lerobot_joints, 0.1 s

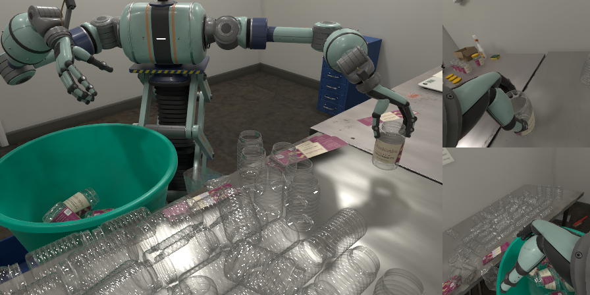R joints 77 38 -48 109 -103 77 -93, 549 -47 1055, -12 74 -66, 98 -3 -21, 96, tips 15 -12 123, 21 106 124, 4 106 125, -13 107 122. L joints 30 89 -28 91 -133 79 -75, 473 713 896, 32 7 -94, 6 -100 -5, 63, tips 15 -9 124, 21 -86 125, 4 -87 125, -13 -82 122. Torso joints 276. Camera 1375 351 1353, -86 -10 -50, -10 99 -2
{"right_j1.pos": 76.9, "right_j2.pos": 38.4, "right_j3.pos": -48.4, "right_j4.pos": 108.8, "right_j5.pos": -103.4, "right_j6.pos": 76.8, "right_j7.pos": -93.2, "right_grip.pos": 100, "right_thumb_x.pos": 14.9, "right_thumb_y.pos": -12.0, "right_thumb_z.pos": 123.1, "right_index_x.pos": 21.1, "right_index_y.pos": 105.6, "right_index_z.pos": 124.2, "right_middle_x.pos": 3.9, "right_middle_y.pos": 106.3, "right_middle_z.pos": 125.3, "right_ring_x.pos": -12.6, "right_ring_y.pos": 106.7, "right_ring_z.pos": 121.6, "left_j1.pos": 30.3, "left_j2.pos": 89.4, "left_j3.pos": -28.3, "left_j4.pos": 91.3, "left_j5.pos": -132.6, "left_j6.pos": 79.3, "left_j7.pos": -75.3, "left_grip.pos": 66, "left_thumb_x.pos": 15.1, "left_thumb_y.pos": -8.6, "left_thumb_z.pos": 124.4, "left_index_x.pos": 20.8, "left_index_y.pos": -86.1, "left_index_z.pos": 125.2, "left_middle_x.pos": 3.6, "left_middle_y.pos": -87.1, "left_middle_z.pos": 125.3, "left_ring_x.pos": -12.6, "left_ring_y.pos": -82.1, "left_ring_z.pos": 121.7, "t1.pos": 276.3}

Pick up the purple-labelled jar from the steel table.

{"right_j1.pos": 76.9, "right_j2.pos": 38.3, "right_j3.pos": -48.4, "right_j4.pos": 108.8, "right_j5.pos": -103.4, "right_j6.pos": 76.8, "right_j7.pos": -93.2, "right_grip.pos": 100, "right_thumb_x.pos": 14.9, "right_thumb_y.pos": -12.0, "right_thumb_z.pos": 123.1, "right_index_x.pos": 21.1, "right_index_y.pos": 105.6, "right_index_z.pos": 124.3, "right_middle_x.pos": 3.9, "right_middle_y.pos": 106.3, "right_middle_z.pos": 125.3, "right_ring_x.pos": -12.6, "right_ring_y.pos": 106.7, "right_ring_z.pos": 121.6, "left_j1.pos": 36.1, "left_j2.pos": 88.8, "left_j3.pos": -24.3, "left_j4.pos": 90.8, "left_j5.pos": -130.9, "left_j6.pos": 85.5, "left_j7.pos": -82.2, "left_grip.pos": 50, "left_thumb_x.pos": 16.5, "left_thumb_y.pos": -29.7, "left_thumb_z.pos": 122.1, "left_index_x.pos": 20.3, "left_index_y.pos": -73.3, "left_index_z.pos": 124.4, "left_middle_x.pos": 3.9, "left_middle_y.pos": -79.3, "left_middle_z.pos": 124.5, "left_ring_x.pos": -12.6, "left_ring_y.pos": -79.3, "left_ring_z.pos": 121.7, "t1.pos": 276.4}
